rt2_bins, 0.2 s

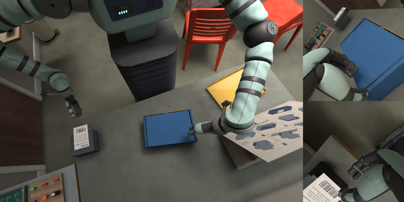R 233 -438 108, 94 0 -35, -35 0 -94, 29, tips 13 18 104, 17 60 105, 4 60 105. L 477 122 138, 0 0 -100, 11 99 0, 33, tips 13 -17 104, 18 -62 105, 3 -62 105. Base. Camera 555 -33 803, -38 -1 -93, 25 96 -11

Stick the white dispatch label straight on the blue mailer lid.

0 133 129 123 128 128 128 174 128 130 128 128 127 128 128 127 128 128 128 128 128 128 128 149 128 128 128 128 128 128 128 128 128 128 128 128
